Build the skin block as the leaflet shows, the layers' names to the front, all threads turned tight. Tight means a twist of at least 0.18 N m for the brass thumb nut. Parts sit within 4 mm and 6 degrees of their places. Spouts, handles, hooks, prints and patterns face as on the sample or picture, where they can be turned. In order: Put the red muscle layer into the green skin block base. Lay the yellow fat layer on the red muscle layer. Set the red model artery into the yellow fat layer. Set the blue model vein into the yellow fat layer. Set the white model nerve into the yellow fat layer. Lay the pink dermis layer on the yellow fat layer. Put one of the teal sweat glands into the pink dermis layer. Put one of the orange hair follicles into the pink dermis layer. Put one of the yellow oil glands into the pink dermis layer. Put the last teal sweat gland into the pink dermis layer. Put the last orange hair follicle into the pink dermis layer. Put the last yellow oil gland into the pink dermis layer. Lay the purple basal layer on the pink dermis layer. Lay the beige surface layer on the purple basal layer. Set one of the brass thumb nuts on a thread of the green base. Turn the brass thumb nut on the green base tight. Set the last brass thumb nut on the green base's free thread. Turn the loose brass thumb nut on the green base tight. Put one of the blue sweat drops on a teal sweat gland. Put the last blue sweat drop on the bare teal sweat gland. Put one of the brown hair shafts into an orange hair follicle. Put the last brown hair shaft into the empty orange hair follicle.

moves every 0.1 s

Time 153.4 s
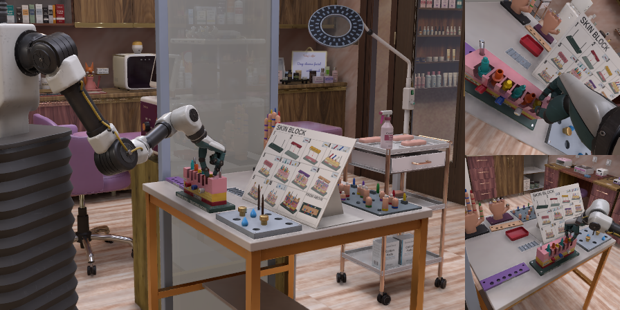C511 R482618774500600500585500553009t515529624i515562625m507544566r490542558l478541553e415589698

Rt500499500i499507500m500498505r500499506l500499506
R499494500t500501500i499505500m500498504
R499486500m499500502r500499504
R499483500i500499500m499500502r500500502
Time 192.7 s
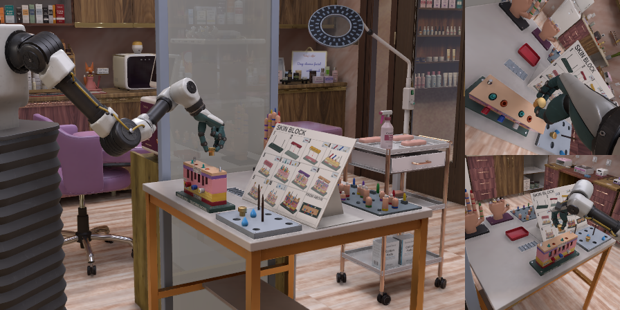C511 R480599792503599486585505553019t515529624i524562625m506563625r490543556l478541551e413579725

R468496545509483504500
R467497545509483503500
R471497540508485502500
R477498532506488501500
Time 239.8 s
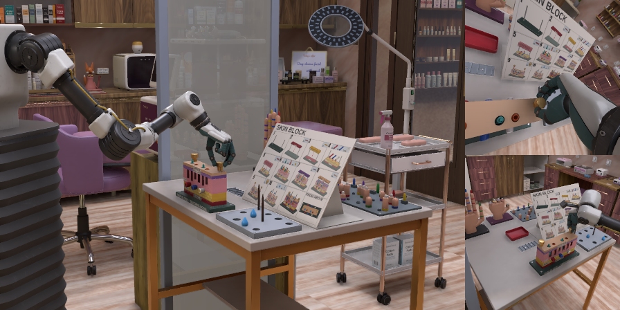C511 R489609771500600501599500486019t514528624i524562625m507563625r490543556l478542551e415579713

R499500501499554501500
R499500500499554500500
R499499500499552500500
R498499500499544500500t504518494i498492497
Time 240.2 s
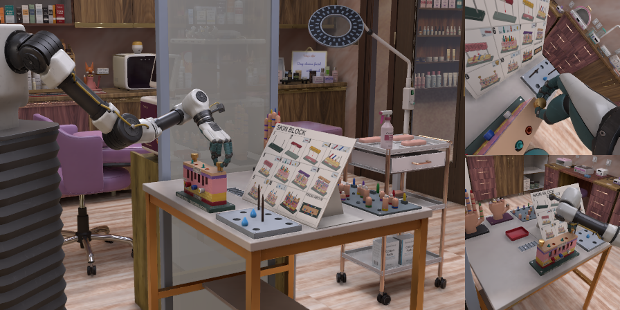C511 R490609771500600500564500423019t513528624i524561625m507563625r490543556l478542551e414575738

R498499500500534500500
R498499500500520500500
hold
R498499500
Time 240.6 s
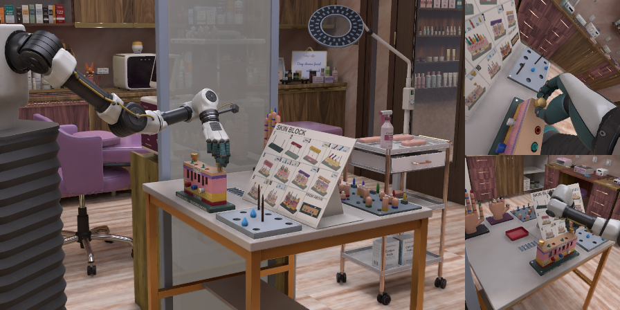C511 R490609771500600500537500407019t514529624i523562625m507564625r490543556l478542551e416569746

hold
R498499500
R498498500500499500500t502509498i499495499m500495498
R498496499500497500500t499500500i500499500m500499500
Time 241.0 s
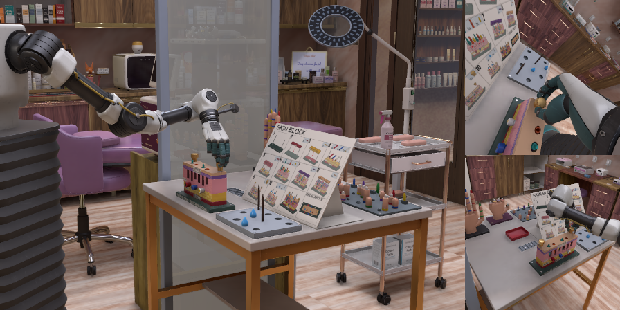C511 R489609771500600500538500407019t514529624i523563625m507564625r490543556l478542551e416569746

R498496499500496500500t500498500i500502500m500502500
R498496499t500496500i500504500m500504500
R498497499500495500500t500495500i500507500m500506500r500499502l500499501
R499498499501487500500i500507500m500506500r500497503l501497503
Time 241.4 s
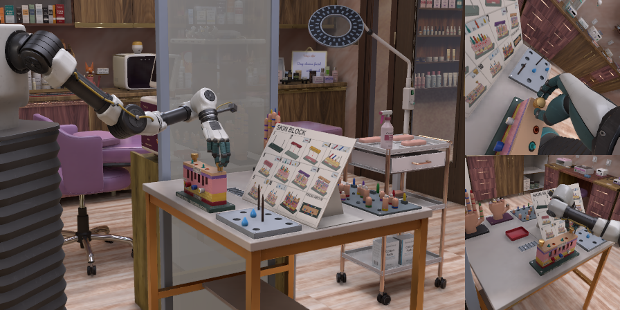C511 R489608771500600500541500409026t514526624i524566625m507567625r490543556l478542551e415570745

R499499498501474500500i500504500m500503500r500498506l500499504
R499498498500460500500t501499500r500499504l500499503
R499498499500452499500l500501504
R499498500500448499500r500500502l501499504
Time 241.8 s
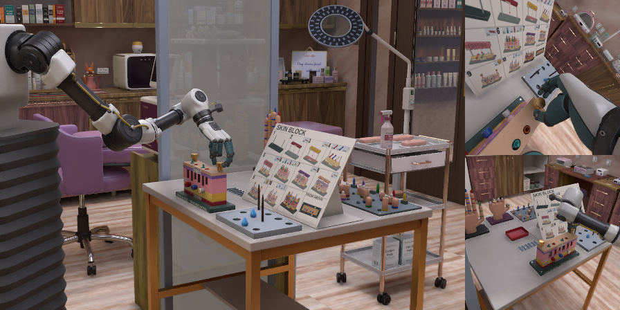C511 R489608771500600500580500440034t515522624i524571625m507571625r490541561l478540556e413578730

R499498500500449500500r500500502l501499504
R499498500500448500500r500500502
R499498500501448500500r500500502
R499498500501448500500r500500502
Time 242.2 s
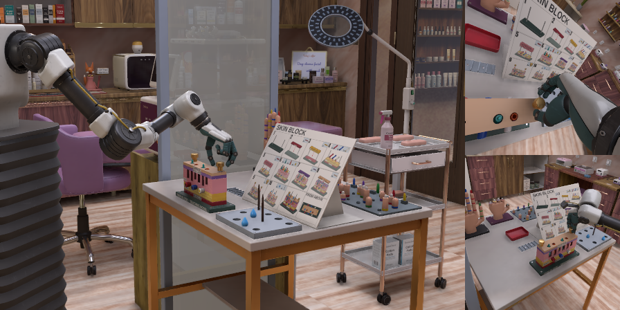C511 R490608771500600499600500507034t515522624i524571625m507571625r490540564l479539559e417577706

R498498500501448501500r500500502
R498498501501448501500
R499497501501451501500
R500497501501457500500
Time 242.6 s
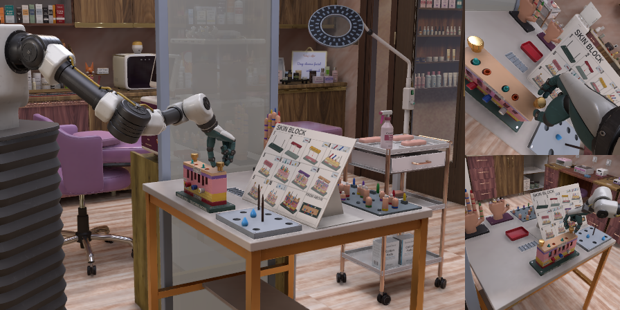C511 R489608771500600499571501571034t515522624i524571625m507571625r490540566l479539560e427560687

R501497500501461500500
R501498500501463500500
R501497500501464500500
R500498500500464500500
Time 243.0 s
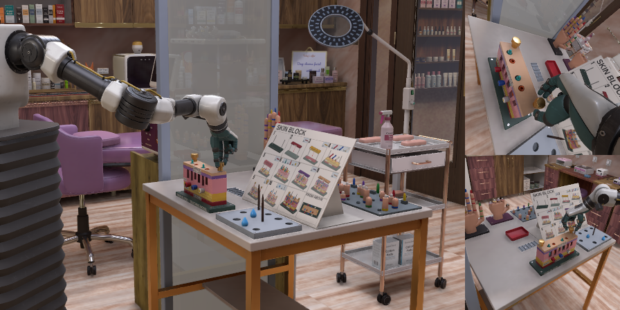C511 R489608771500600500532500595034t515522624i524571625m507571625r490540566l479539560e432552688

R499498500500462500500
R498498501500460500500
R498498501500460500500t500504500i500495500m500495500
R498499501500464500500
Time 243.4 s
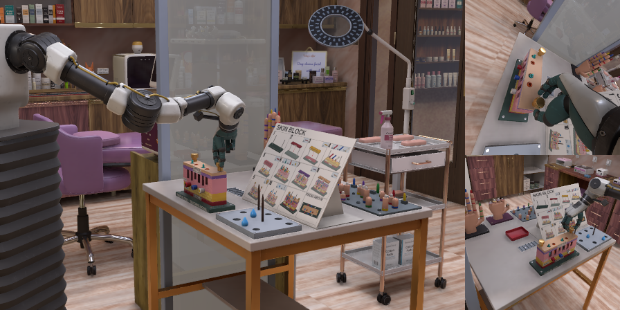C511 R489608771500600500481500598034t515522624i524571625m507571625r490540566l479539560e433556703

R498499500500472500500i500495500m500495500
R497499500500484500500t500503500i500495500m500495500
Rt500498500i500495500m500495500
Ri500495500m500495500
